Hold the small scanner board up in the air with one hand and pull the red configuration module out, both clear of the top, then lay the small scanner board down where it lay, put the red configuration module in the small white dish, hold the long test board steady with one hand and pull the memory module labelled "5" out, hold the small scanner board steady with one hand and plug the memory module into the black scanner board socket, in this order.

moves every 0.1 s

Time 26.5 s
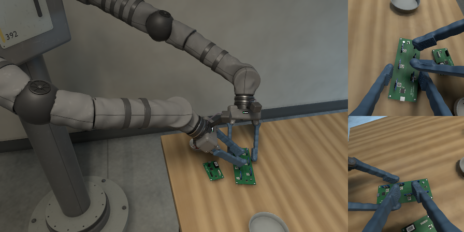C539 R552656393577564496495500400026e427587372 L555665401497579438400500505058e489586480

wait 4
R501501500
hold
R501502500
hold
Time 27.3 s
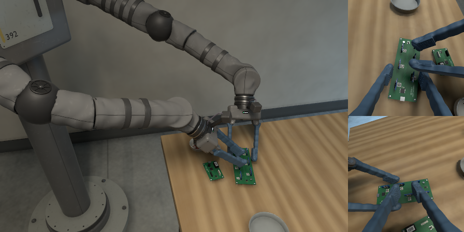C539 R553656393577564496495500400026e427588373 L556665401497578438400500505058e489586480

R501501500
hold
hold
R502507498
R502513497
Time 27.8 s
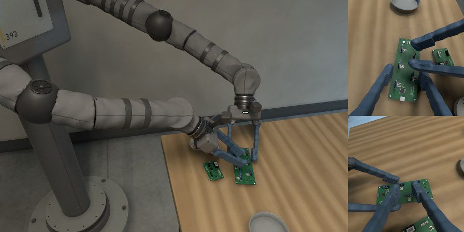C539 R553657393577564496495500400026e427588373 L556665401497578438400500505058e489586480

R502517497499501501500
R501515498
R501510499
R500506499500500500500
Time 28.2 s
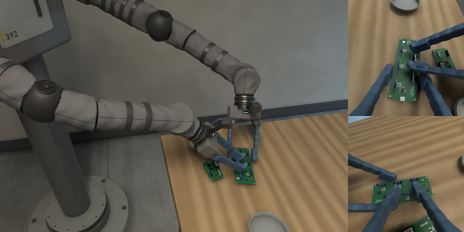C539 R553661392576565495494500400026e427590377 L556665401497578438400500505058e489586480

hold
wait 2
R500501500500500500474
hold
hold
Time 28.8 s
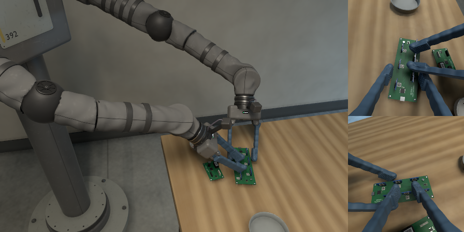C539 R553661392576564496495500400026e427590377 L556665401497578438400500505058e489586480

hold
hold
hold
hold
R501497500
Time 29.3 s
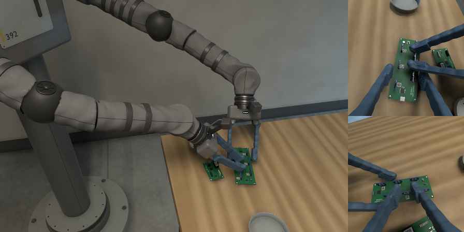C539 R553661392576564496495500400020e427590377 L556665401497578438400500505058e489586480

R501494500
R501489500
R501484500
R501480500
